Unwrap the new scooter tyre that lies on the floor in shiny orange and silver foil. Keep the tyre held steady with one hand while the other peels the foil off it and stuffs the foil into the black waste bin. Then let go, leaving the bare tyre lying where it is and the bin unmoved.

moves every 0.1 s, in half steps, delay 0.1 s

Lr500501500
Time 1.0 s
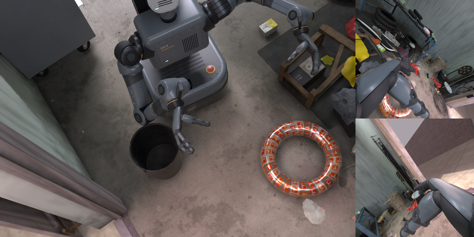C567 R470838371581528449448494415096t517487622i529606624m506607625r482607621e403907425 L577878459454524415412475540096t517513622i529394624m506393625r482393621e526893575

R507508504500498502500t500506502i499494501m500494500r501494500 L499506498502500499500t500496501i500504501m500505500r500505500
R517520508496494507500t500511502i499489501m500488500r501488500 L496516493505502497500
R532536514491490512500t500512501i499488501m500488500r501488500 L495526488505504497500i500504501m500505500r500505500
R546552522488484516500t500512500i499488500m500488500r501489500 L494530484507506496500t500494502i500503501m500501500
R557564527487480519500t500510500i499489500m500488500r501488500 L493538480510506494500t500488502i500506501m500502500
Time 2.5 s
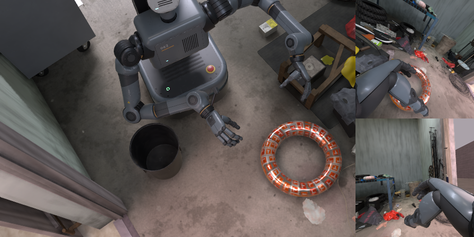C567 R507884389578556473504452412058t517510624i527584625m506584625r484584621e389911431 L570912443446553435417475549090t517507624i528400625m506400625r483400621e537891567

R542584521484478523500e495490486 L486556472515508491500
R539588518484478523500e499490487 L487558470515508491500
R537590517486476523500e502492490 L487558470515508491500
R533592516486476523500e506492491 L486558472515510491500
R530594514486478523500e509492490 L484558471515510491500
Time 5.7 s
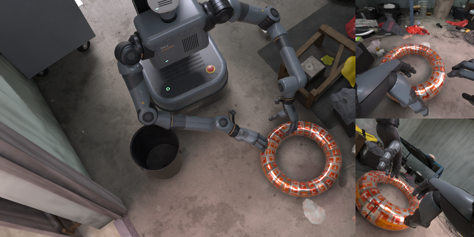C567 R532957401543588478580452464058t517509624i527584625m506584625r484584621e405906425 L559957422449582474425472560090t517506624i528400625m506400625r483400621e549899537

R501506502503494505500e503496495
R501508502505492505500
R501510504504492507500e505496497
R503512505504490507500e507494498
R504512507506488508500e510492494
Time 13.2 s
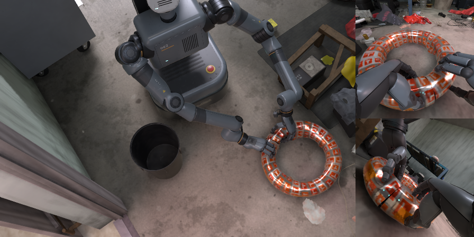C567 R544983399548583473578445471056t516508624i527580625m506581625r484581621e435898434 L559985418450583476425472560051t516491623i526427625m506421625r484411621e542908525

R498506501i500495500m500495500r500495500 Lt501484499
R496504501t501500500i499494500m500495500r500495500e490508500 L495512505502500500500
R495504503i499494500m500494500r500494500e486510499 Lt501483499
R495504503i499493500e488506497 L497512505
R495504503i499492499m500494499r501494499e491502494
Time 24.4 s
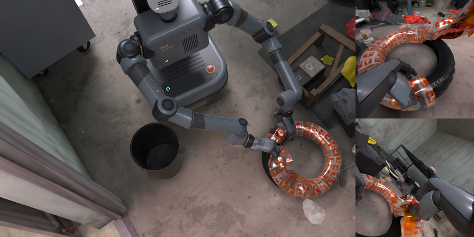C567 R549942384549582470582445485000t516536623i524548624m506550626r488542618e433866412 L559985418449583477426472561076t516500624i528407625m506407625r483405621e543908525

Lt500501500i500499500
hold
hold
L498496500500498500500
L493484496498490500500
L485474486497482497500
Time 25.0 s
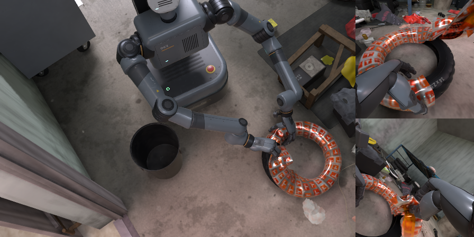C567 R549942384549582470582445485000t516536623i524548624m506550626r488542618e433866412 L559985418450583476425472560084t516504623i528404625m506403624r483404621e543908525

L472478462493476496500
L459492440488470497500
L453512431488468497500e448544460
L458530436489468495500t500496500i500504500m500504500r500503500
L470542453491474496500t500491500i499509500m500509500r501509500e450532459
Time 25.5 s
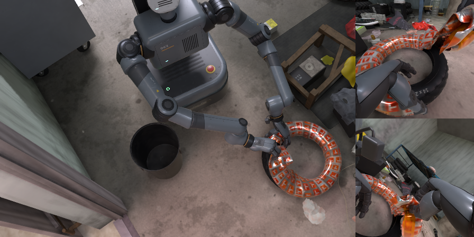C567 R549942384549582470582445485000t516536623i524548624m506550626r488542618e433866412 L551982406459582460413478544084t516504623i528404625m506403624r483403621e537913522

L482540475493482496500t500488500i499512500m500512500r501512500e487504468
L494526492496490499500t500488500i499512500m500512500r501512500e506494483
Lt500501500i499512500m500512500r501512500e506496493
Lt501492500i500502500m500501500r500505500
Lt501475498i499509499m500503499r500503500
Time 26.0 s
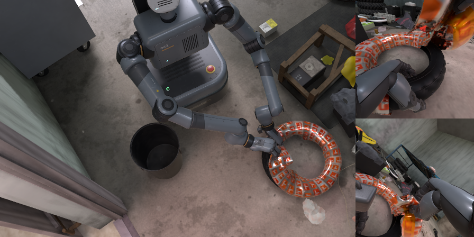C567 R549942384549582470582445485000t516536623i524548624m506550626r488542618e433866412 L546989399467580450407481532061t516497623i527420625m506419625r484419621e532916515

Lt503457493i499517497m500507498r500505499
Lt504448487i498524495m500512497r500507499
Li498525495m500512498r500507499
Lt504450486i498525494m500513497
L502502500502500500500t505449486i498526494m500514497
Lt505449485i498527494m500515497r500507499
Lt505448485i498528494
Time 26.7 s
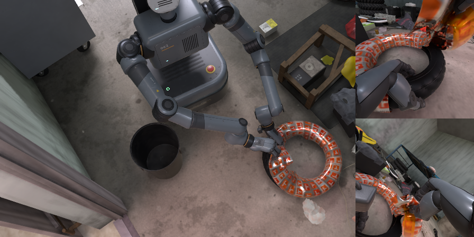C567 R549942384549582470582445485000t516536623i524548624m506550626r488542618e433866412 L546989399468580450407482532056t516493623i527420625m506420624r484419621e532916515

hold
hold
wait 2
L500502502
Lt505450485r500506499
R500484502498498500500e503478497
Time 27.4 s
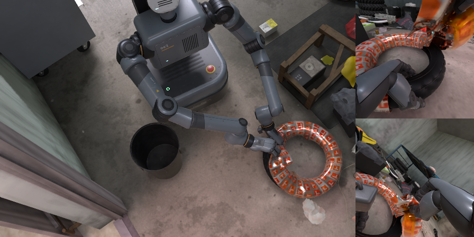C567 R549942384549582470582445485000t516536623i524548624m506550626r488542618e433866412 L547989399468580450407482532056t516492623i527420625m506419625r484418621e532916515

R499464506496494499500e506448493
R498438510494492500500e514412495 Lt504451486i498528493
R495416511491490502500e516390500
R493396513487486503500e509376506 Lt504452487i498527494
R492388515487484503500e498382510 Lt504453487r500506499
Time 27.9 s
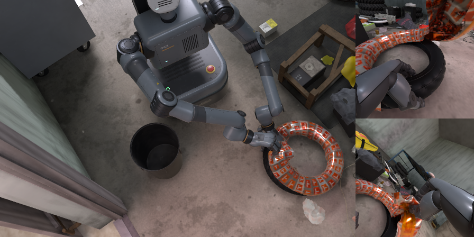C567 R549927386551580469583445494000t516536623i524548624m506550626r488542618e435850411 L547989399468580450407482532056t516492623i527420625m506419625r484418621e532916515

R492382517487484503500e488388514 Lt504453488
R492382517487484503500e486392523 Li498526494
R494380517487484503500e486394533 Lt504454488
R494382517487484503500e481404534
R494382517485484502500e475414535
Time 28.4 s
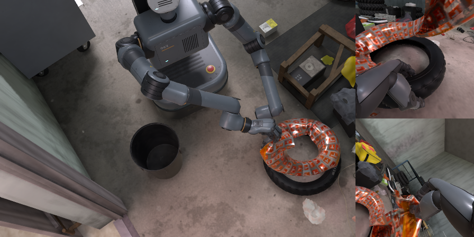C567 R546892392555577467584447516000t515536623i524548624m506550625r488542618e431815418 L547989399468580450407482532056t516492623i527420625m506419625r484418621e532916515

R494382517485484502500e466426531
R493382519487482503500e460436527
R494382517487482503500e454448518
R494382517487484503500e447464505
R494382517487484503500
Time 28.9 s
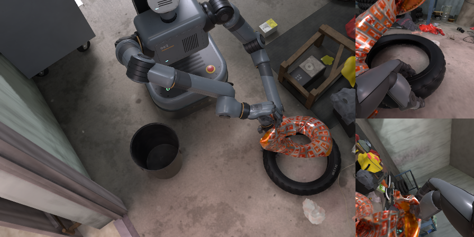C567 R544860396558574465581453535000t515536623i524548624m506550625r488542618e420798424 L547989399468580450407482532056t516492623i527420625m506419625r484418621e532916515

R490382516485482502500
R488382516485482502500
R482384514487482503500
R478386515487482503500m500485491e457518473
R468386513485482501500e464514481
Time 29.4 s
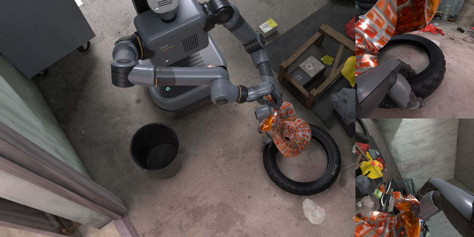C567 R541832400561571465576460552000t515536623i524548624m506550625r488542618e408799420 L547989399468580450407482532056t516492623i527420625m506419625r484417621e532916515

R459388515485480501500e466510487
R450394512487484503500
R443398515487490503500
R435404515491502504500
R425408512495514503500e443458539
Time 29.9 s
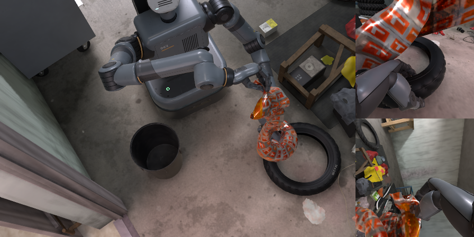C567 R528803404565567463569469565000t515536623i524548624m506550625r488542618e398800418 L547989399468580450407482532056t516492623i527420625m506419625r484417621e532916515

R417416512497520503500e435456548
R411422511497522503500e431466547
R405432507497522503500e430478542
R402436507498522501500e430488540
R398442506498520501500e431496537
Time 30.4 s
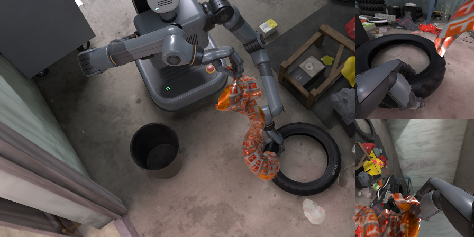C567 R504782406555567450581473552000t515537623i524548624m506550625r488542618e381791429 L547989399468580450407482532056t516492623i527420625m506419625r484417621e532916515

R394446505497520503500e434502533
R394448505499520504500e441504531
R394450505499520504500
R394450503497520503500e455518516
R394450503497520503500i498474485e463520509
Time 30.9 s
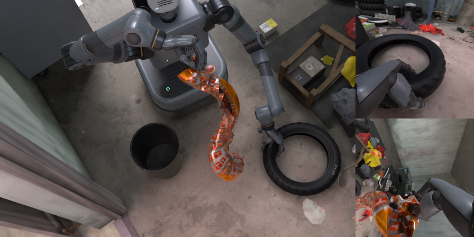C567 R472766407543566439590475536000t515537623i524549624m506552626r488542618e361793438 L547989399468580450407482532056t516492623i527420625m506419625r484417621e532916515

R394450503497520503500e469518507
R394450505497520503500m500482490
R394450505499520504500
R396450505499520504500e485506509
R398452504497518503500e492506500
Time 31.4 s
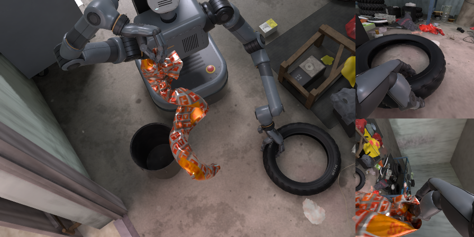C567 R446754408531566431595478521000t514537623i524548624m506552627r488543618e355796440 L547989399468580450407482532056t516492623i527420625m506419625r484417621e532916515

R403454501498518501500e496502501
R413458501498516501500e498496508
R425462504497514503500e502492509
R435468503499514504500e507492504
R448474502500512502500e508492502
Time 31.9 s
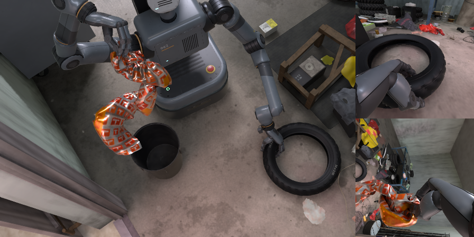C567 R421743409519565426597479507000t515537622i524549624m506552627r488543618e353796442 L547989399468580450407482532056t516492623i527420625m506419625r484417621e532916515

R461480501500508502500
R469484499500506502500
R482490500
hold
hold
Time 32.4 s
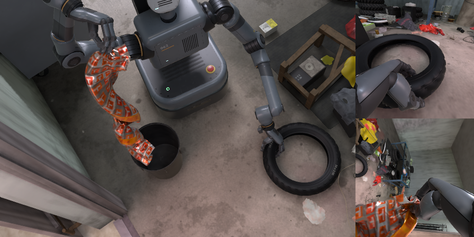C567 R412738409515565425598480502000t514538622i524549624m506551626r488543618e355794442 L547989399468580450407482532056t516492623i527420625m506419625r484417621e532916515

hold
hold
hold
R502500499
hold
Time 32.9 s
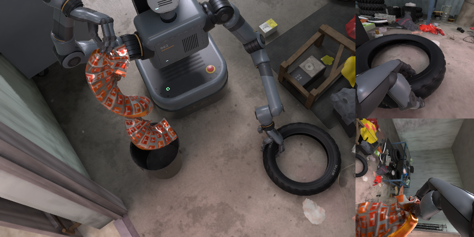C567 R412738409514565425598480502000t514538622i524549624m506550626r488542618e355794442 L547989399468580450407482532056t516492623i527420625m506419625r484417621e532916515

hold
hold
hold
hold
hold
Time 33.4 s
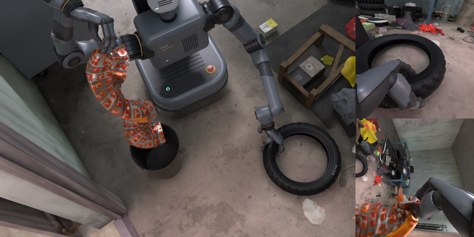C567 R413738409514565425598480502000t514538622i524549624m506550626r488542618e355794442 L547989399468580450407482532056t516492623i527420625m506419625r484417621e532916515

hold
hold
hold
hold
hold
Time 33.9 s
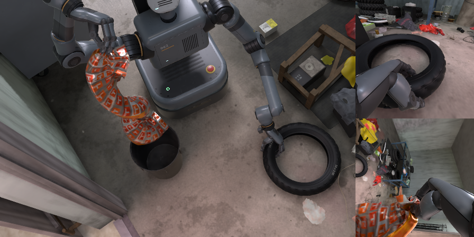C567 R413738409514565425598480502000t514538622i524549624m506550626r488542618e355794442 L547989399468580450407482532056t516492623i527420625m506419625r484417621e532916515

hold
hold
hold
hold
hold
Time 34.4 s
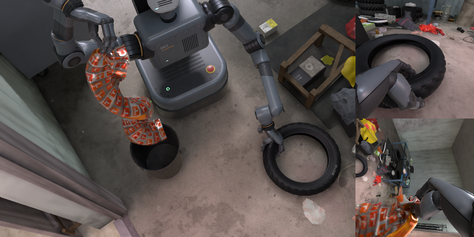C567 R413738409514565425598480502000t514538622i524549624m506550626r488542618e355794442 L547989399468580450407482532056t516492623i527420625m506419625r484417621e532916515

hold
hold
hold
hold
hold
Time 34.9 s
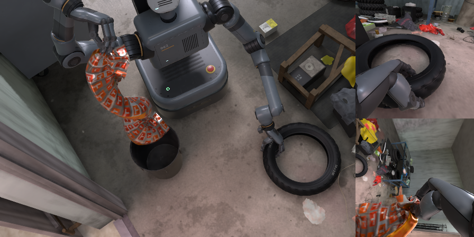C567 R413738409514565425598480502000t514538622i524549624m506550626r488542618e355794442 L547989399468580450407482532056t516492623i527420625m506419625r484417621e532916515

hold
hold
hold
hold
hold
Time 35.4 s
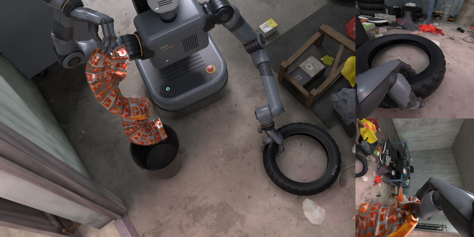C567 R413738409514565425598480502000t514538622i524549624m506550626r488542618e355794442 L547989399468580450407482532056t516492623i527420625m506419625r484417621e532916515

hold
hold
hold
hold
hold
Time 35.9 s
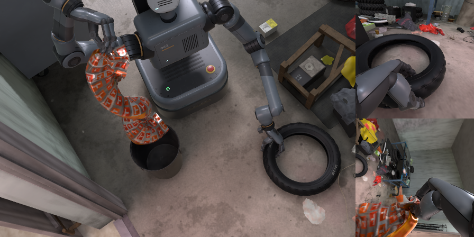C567 R413738409514565425598480502000t514538622i524549624m506550626r488542618e355794442 L547989399468580450407482532056t516492623i527420625m506419625r484417621e532916515

hold
hold
hold
hold
hold
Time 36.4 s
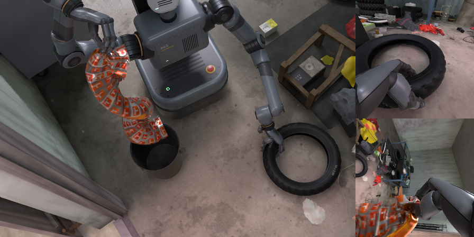C567 R413738409514565425598480502000t514538622i524549624m506550626r488542618e355794442 L547989399468580450407482532056t516492623i527420625m506419625r484417621e532916515

hold
hold
Lt506454488
hold
hold
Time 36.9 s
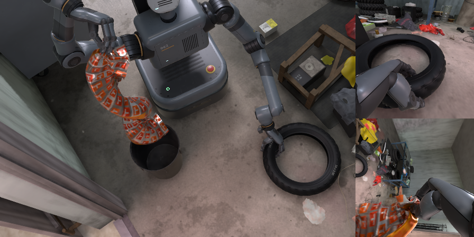C567 R413738409514565425598480502000t514538622i524549624m506550626r488542618e355794442 L547989399468580450407482532056t516492623i527420625m506419625r484417621e532916515

hold
hold
hold
hold
hold
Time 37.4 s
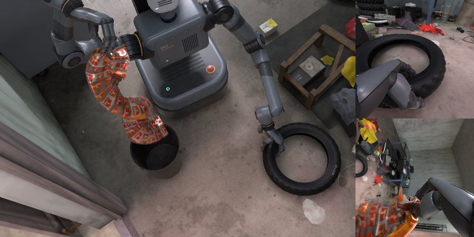C567 R413738409514565425598480502000t514538622i524549624m506550626r488542618e355794442 L547989399468580450407482532056t516492623i527420625m506419625r484417621e532916515

hold
hold
hold
hold
hold
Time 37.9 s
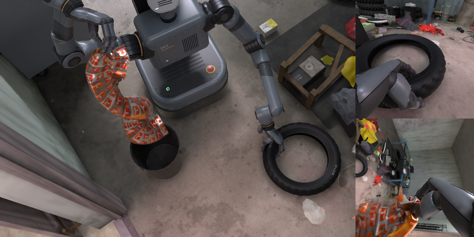C567 R413738409514565425598480502000t514538622i524549624m506550626r488542618e355794442 L547989399468580450407482532056t516492623i527420625m506419625r484417621e532916515

hold
hold
hold
hold
hold
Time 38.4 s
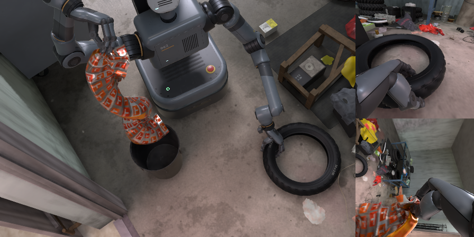C567 R413738409514565425598480502000t514538622i524549624m506550626r488542618e355794442 L547989399468580450407482532056t516492623i527420625m506419625r484417621e532916515

hold
hold
hold
hold
hold
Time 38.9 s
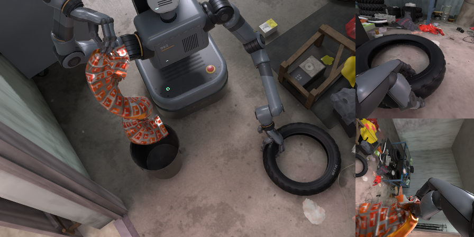C567 R413738409514565425598480502000t514538622i524549624m506550626r488542618e355794442 L547989399468580450407482532056t516492623i527420625m506419625r484417621e532916515

hold
hold
hold
hold
hold
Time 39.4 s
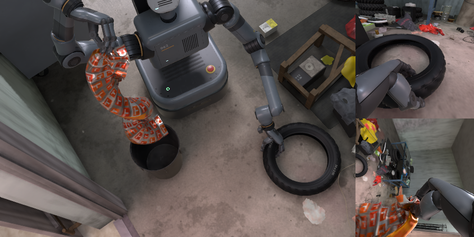C567 R413738409514565425598480502000t514538622i524549624m506550626r488542618e355794442 L547989399468580450407482532056t516492623i527420625m506419625r484417621e532916515

hold
hold
hold
hold
Lt504454488
hold
